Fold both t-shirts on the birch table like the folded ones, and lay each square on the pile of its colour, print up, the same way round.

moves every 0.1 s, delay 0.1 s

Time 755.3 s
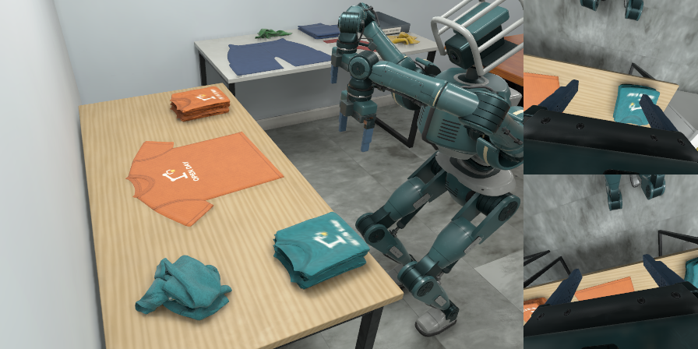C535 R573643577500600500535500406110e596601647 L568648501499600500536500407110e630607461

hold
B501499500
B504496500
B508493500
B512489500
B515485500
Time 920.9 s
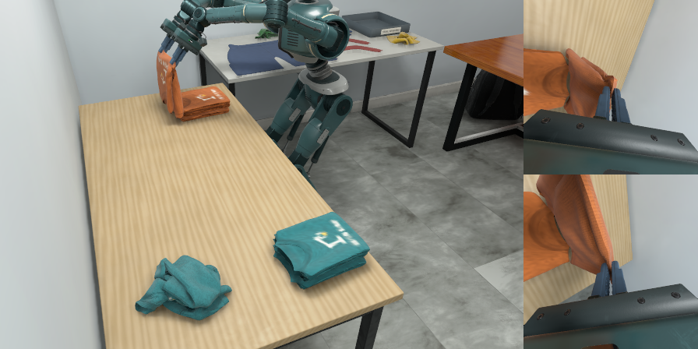C535 R399647682442576471432435466006e448609771 L417647647442576471432435466006e517593633

R517513509 L518512509
R517514508 L517513508
R517514508 L517513508
R516514509 L517514508
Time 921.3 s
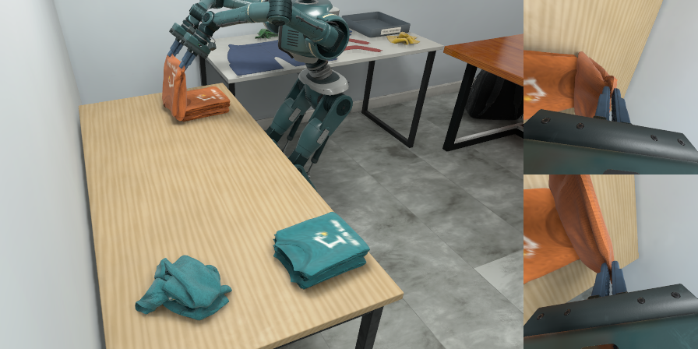C535 R407652685442576471432435466006e448611776 L424652651442576472432435466006e520591631

R517514508 L517515509500500499500e502513487
R517514508 L517515510e499540473
R517514508 L517515508e498553471
R517514509 L517514507e499551478
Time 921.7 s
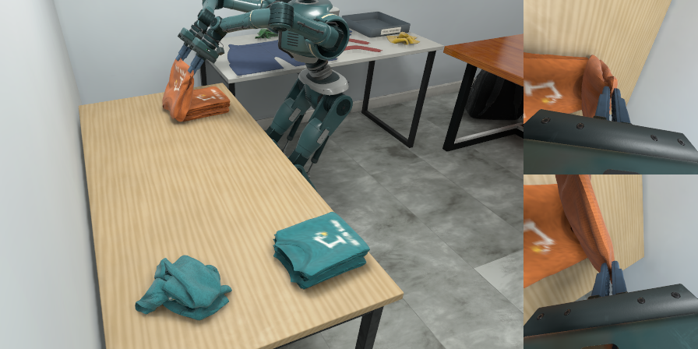C535 R415659689442576471432435466006e447613780 L432659655443577472431436466006e520605622

R515513508 L515512507e500543485
R509508505 L509507504e500525493
Le500509498
hold
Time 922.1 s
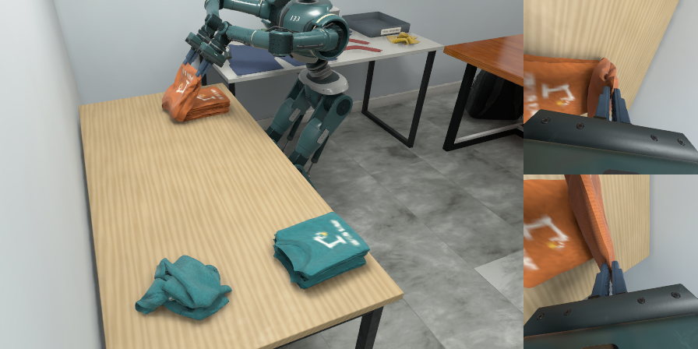C535 R420663692442576471432435466006e447614782 L437663657443577472431436466006e520617618

hold
hold
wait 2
R506505503 L506506504499500501500e500517497
R512511506500500501500 L512511507499500502500e500533496
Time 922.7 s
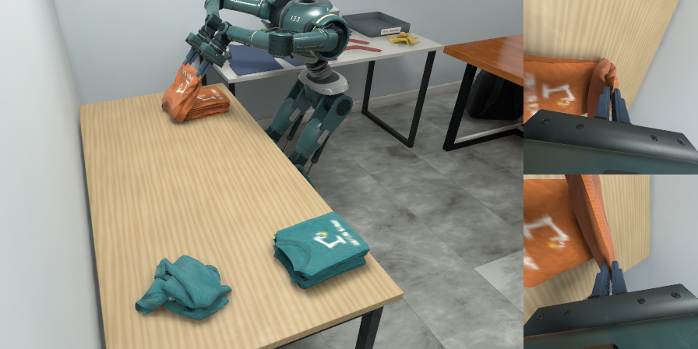C535 R420663692442576471432435466006e447614782 L437663657442577471431436466006e520620618

R514513507e500501505 L514513507e502537496
R514512506500499502500 L514512506499500502500e503534497
R514512506499499502500 L514512507e503531499
R514514507 L514513507499499502500e503531501
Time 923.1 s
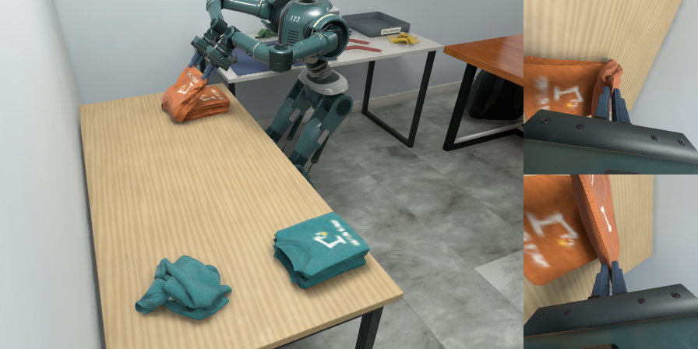C535 R426669695441575470433434466006e447616784 L444669660440575471433434467006e521635616

R513513508500500501500 L514512507499499502500e503530503
R514513507500500502500 L514513507e504528503
R514513506 L514513507499500501500e505524502
R513513507500500501500 L514513507e505522503
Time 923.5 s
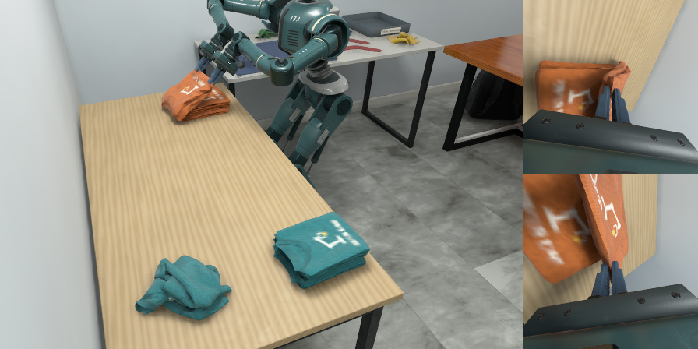C535 R432675698439573470435432467006e447618785 L450675663439573469435432467006e523647618

R514513507499500501500 L514513507499500501500e506523503
R514513507499500501500 L514513507e506523504
R514513507500500501500 L514513507500500501500e507521504
R514513507500500501500 L514513507500500502500e508520504
